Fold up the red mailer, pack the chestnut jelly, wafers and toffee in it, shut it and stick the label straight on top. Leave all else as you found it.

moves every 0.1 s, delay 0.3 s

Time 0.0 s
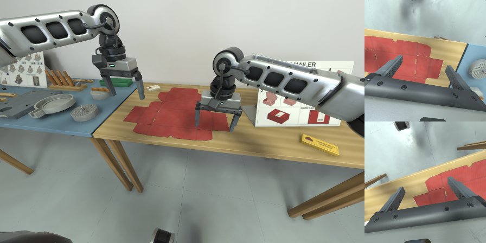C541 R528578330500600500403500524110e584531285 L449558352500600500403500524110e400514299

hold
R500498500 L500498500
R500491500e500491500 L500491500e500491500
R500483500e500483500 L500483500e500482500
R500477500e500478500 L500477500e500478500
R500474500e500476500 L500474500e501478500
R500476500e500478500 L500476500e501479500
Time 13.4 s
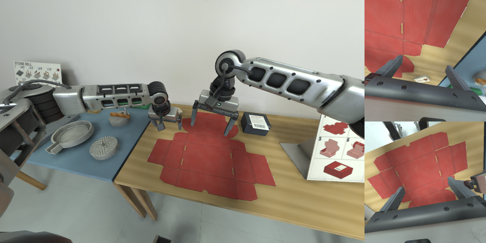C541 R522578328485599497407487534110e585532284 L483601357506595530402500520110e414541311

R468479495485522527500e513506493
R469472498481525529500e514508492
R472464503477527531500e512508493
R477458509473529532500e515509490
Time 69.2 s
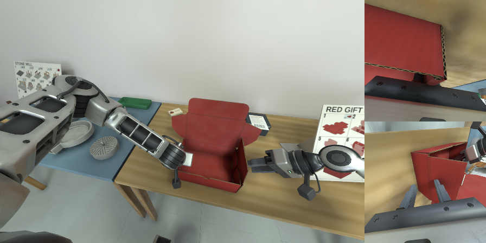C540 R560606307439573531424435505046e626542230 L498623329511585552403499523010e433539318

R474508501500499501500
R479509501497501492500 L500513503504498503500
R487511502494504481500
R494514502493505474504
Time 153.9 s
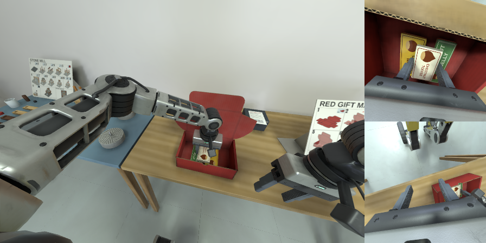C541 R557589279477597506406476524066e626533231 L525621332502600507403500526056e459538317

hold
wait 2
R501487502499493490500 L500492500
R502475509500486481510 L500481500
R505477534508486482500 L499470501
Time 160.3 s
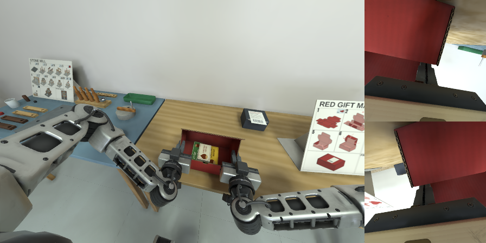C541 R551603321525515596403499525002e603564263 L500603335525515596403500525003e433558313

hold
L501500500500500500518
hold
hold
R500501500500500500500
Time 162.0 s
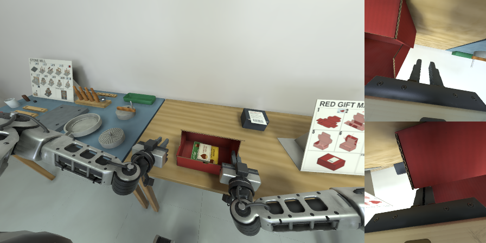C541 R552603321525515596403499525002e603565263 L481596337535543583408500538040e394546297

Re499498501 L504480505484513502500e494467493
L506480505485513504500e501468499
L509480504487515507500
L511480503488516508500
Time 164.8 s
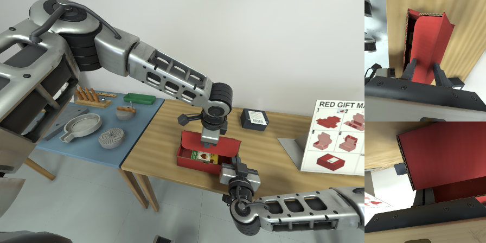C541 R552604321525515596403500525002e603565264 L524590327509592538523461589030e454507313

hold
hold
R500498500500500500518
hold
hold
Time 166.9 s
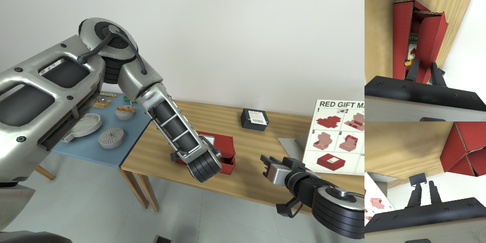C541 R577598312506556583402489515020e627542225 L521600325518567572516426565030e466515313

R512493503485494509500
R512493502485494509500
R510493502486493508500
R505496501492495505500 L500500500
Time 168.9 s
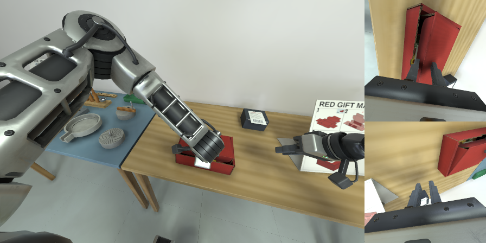C541 R587593314474582551406467505020e627533221 L521603323512586550522448583030e460512314

L500513498
L500512499
L500510499499500500500
hold
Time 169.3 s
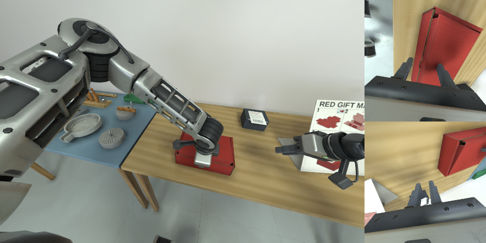C541 R587593314474582551406467505020e628533221 L520609319508595531524468592062e457516315

L500496499
L500486499e498488497
L499471496
L498460491
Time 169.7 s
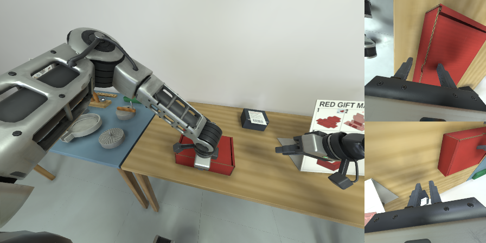C541 R587592314474582551406467505020e628533221 L519612318508595530524469592062e458518315

L497462490
L497470490
L498484494
L500495498
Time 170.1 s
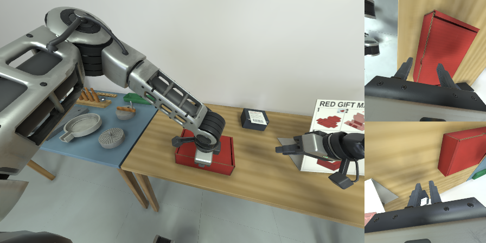C541 R587592314474582551406467505020e628533221 L519600316508595530524469592062e455510313

hold
hold
hold
R505499510503494491500 L497502508495491496500
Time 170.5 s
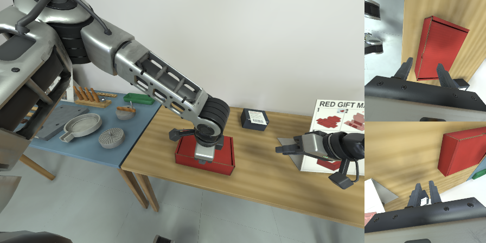C541 R587592314474582551406467505020e628533221 L518592313508595530524469592062e452505312

R510499522507487481510e498492520 L494503516490481491460e478509505
R513498533511481472500 L491504524485472488460e469514506
R517497539513476466500 L490504528482466485460e465521506
R518496542513475464500 L491504530481464484478e463523504
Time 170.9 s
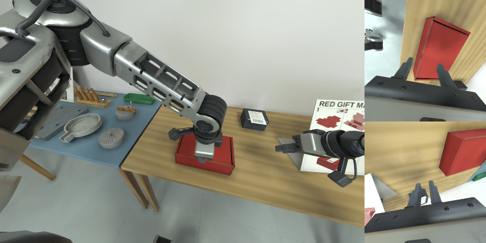C541 R588592317478582552403476498020e627533222 L517592316509596526514473595062e451506313

R517495542514475463500 L491504531481464484500e467523502
R517494542514475463500 L491504532481464484500e470523500
R517494542514475463500 L491503532481464484500e472522498
R516495543514475464500 L491502532481464484500
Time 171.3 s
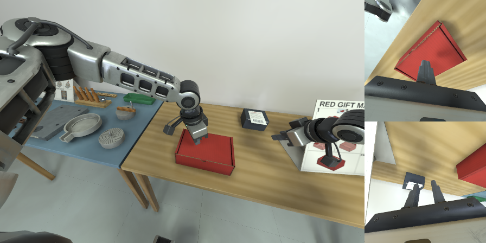C541 R596591337501575566415535461030e625529237 L513594330525597505456507589000e433517315

R514495541513475465500 L492502532482465485500
R511496532511480472500 L494502526485472488500
R507497521508487481500 L496501518490481491500
R504498510504493490500 L498500509495490496500
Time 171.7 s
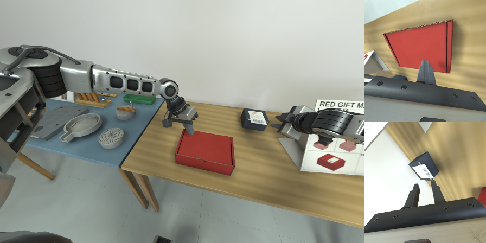C541 R603588353510560580458575449030e622529245 L510595342544590497425539554000e424524314

L499500503499497499500
hold
L500500499
hold
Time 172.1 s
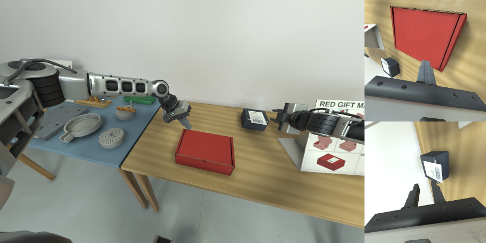C541 R605587361508550586487587451030e620532250 L508596349554584498420552528000e420530314

hold
hold
R496511500505502498500
R493521499511505495500
R491528498515506494500
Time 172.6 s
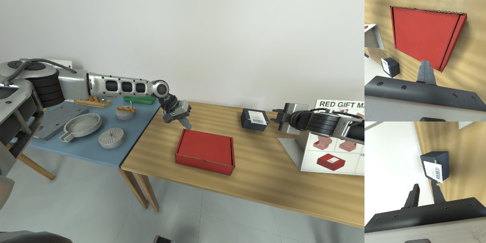C541 R605587361509550586487586452030e620532249 L508596349554584498420552528000e419530313

R489529498518507493500e490548502
R491532501518506493500e483546509
R492530507517505494500
R499521519513503496500
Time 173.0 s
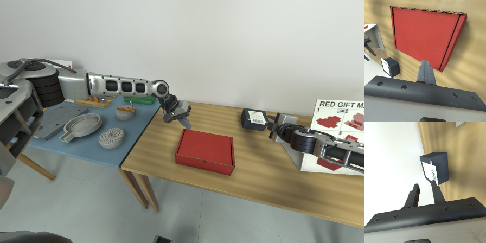C541 R602596360518534592491594467030e619546249 L508596349554584498420552528000e419529313

R505511529507500498500
R507504528
R505502520
R502499511500500500500
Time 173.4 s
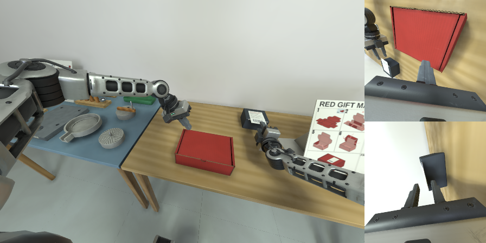C541 R601607366526512596497599489030e611563254 L508596349554584498420552528000e419530313

R501499503500500500470
hold
hold
hold
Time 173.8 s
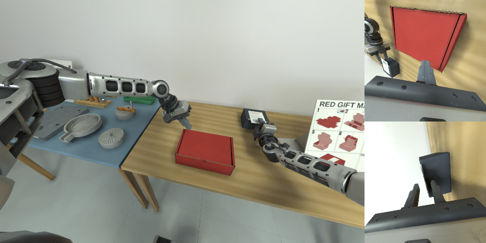C541 R603608373525511596497599490029e605566260 L508596349554584498420552528000e419530313

R500501501498500500500
R500499501490501502500
R501498502482501504500e510473505
R501495502479500505500
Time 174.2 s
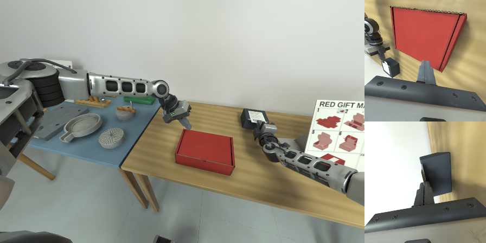C541 R603608373525511596497599490000e605566260 L508596349554584498420552528000e419530314

R501494503479500506500
R500491504480500505500
R500483505482500504500
R502477506484500504500
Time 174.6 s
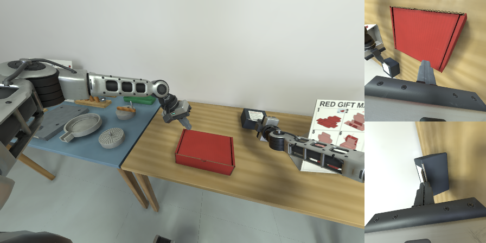C541 R603606373524536590491593465000e609556262 L508596349554584498420552528000e419529313

R503475508487500504500
R504475512491500503500e488477512
R503472513495500502500 Le501497500
R501467509
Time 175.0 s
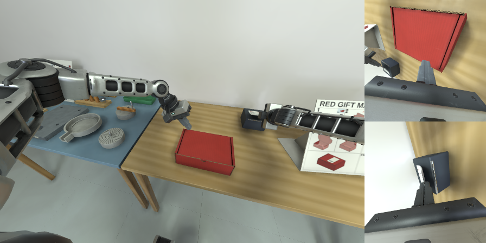C541 R604598376521559578485581443000e607538268 L508596349554584498420552528000e419529314

R500464505
R501469501
R501477500
R500489500
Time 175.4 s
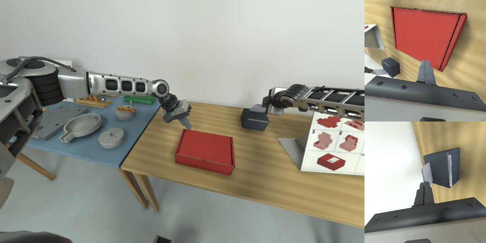C541 R605583381520564574483577438000e603527271 L508595349554584498420552529000e420529314

hold
hold
hold
R500500500
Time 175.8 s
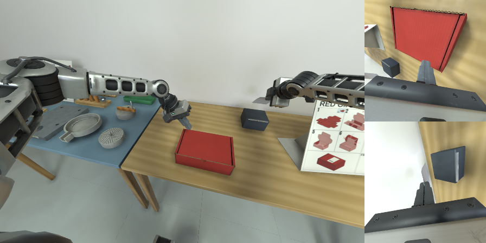C541 R605577381520564574483577438000e604525271 L508596349554584498420552528000e420529314

hold
hold
R487500492
R472501483
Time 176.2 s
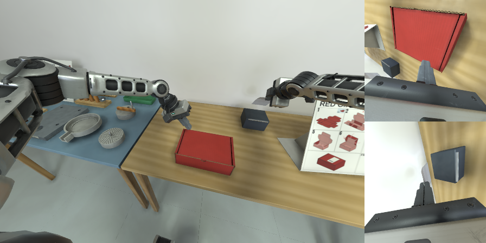C541 R605577381520564574483577438000e604525271 L508596349554584498420552528000e420529313

R460501476 L500500500
R453501472
R448502470e500491498
R448502469e496491502
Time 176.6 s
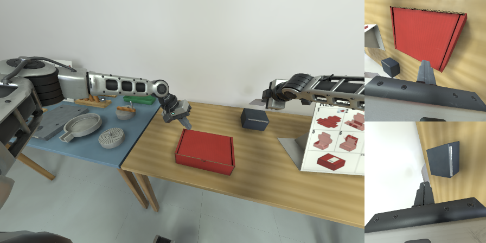C541 R594577374520564574483577438000e606522268 L508596349554584498420552528000e420529314

R448503468
R448502469
R448502469
R448503469
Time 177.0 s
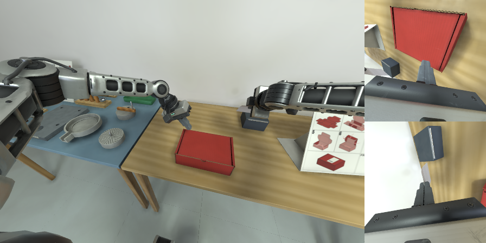C541 R574578363520564574483577438000e606520268 L508596349554584498420552528000e420529314

R448502469e476495518
R448502469e470495520
R448502469e469498520
R450502471e466501520
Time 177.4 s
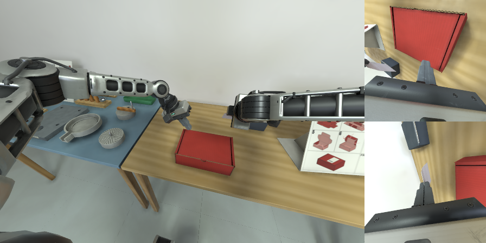C541 R552579349520564574483577438000e600519272 L508596349554584498420552528000e420529314

R461502477e472499515
R475502485e481500509
R488501493
hold
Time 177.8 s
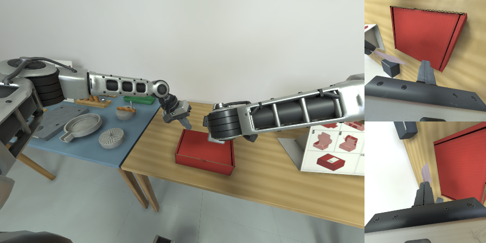C541 R530579336519564574483577438000e586518281 L508596349554584498420552528000e420529314

R500500500
hold
R500500500500499500500
hold
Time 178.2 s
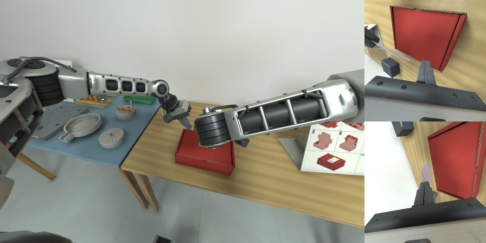C541 R525579334520564574483577438000e581518284 L508596349554584498420552528000e420529314

hold
hold
hold
hold
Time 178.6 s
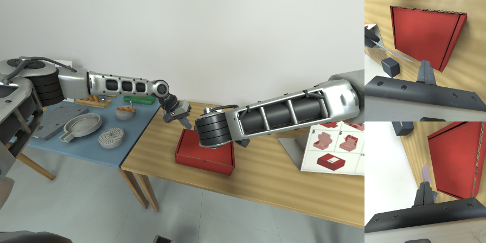C541 R525579334519564574484577438000e581518284 L508596349554584498420552528000e420529314

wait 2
R501508501
R502517502 L503499500
R501522501 L515498500
R500522498 L529496499
R498521492503500499500 L536498495
R497520487505500498500 L537502492
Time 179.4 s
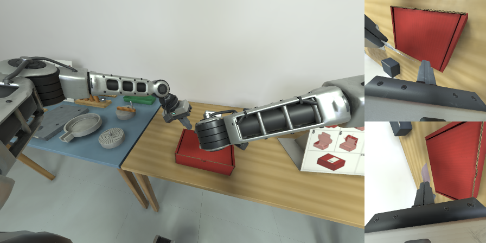C541 R526584334519564574484577438000e581520284 L510595349554584498420552528000e420529314

R496519486507500498500 L532506492e526499505
R497519488509500498500 L525509494
R497519490509500498500 L514512496
R497519492509500498500e483518505 L504516499e504505500
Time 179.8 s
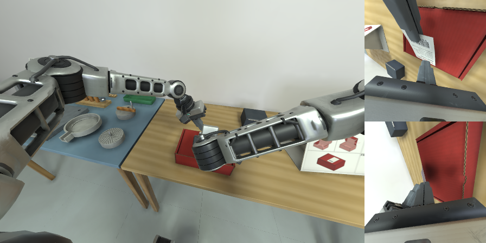C541 R525593330520560577485580442000e578526286 L525595346554584498420552529000e431529317

R498518494509500498500 L500515500e503509501
R499516496508500498500 L500514500e502510501
R500510498505500499500 L500513500
L500511500
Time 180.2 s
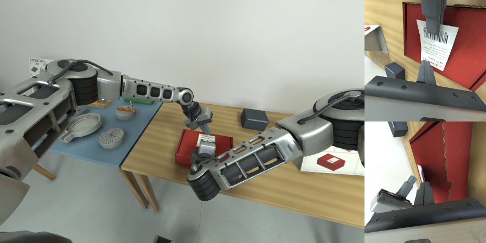C541 R523602326522548585488588454000e572534289 L530601345554584498420552528000e438530318

L500509500
L500507500
L500505500
L500503500
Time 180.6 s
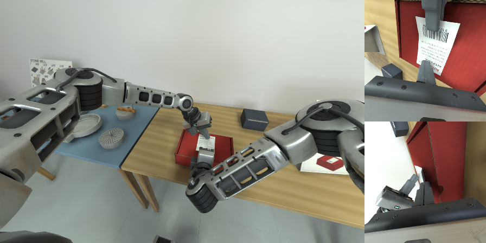C541 R523606326522542588489591459000e568540290 L530607345554584498420552528000e439535318

L500495500
L499486498
L496485485
L493492473e486482497
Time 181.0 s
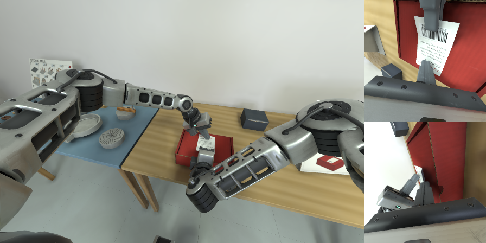C541 R523606325522542588489591459000e568540289 L530607345554584498420552528000e439535318

L494503479e492488498
L498509491
L500511498
L500511499
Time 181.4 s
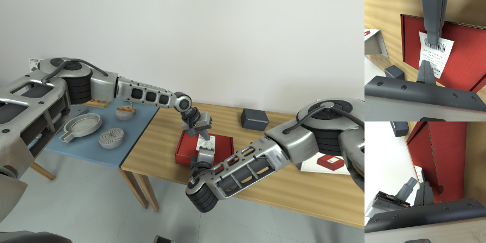C541 R523605326523542588489591459000e568539290 L528603337554584498420552528000e435528317

L500509500
L500507500
R500497500 L500507500
R499494498500500500513
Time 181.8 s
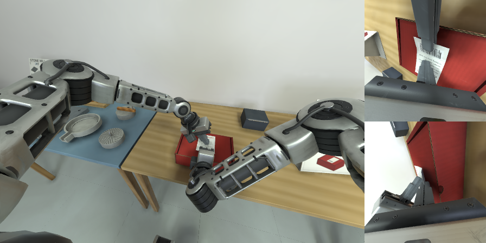C541 R523606326523543588489590459000e568540290 L528607336554584498420552528000e435531318

R497489490
R495488479
R494486474
R496485475500501499500 L500503501
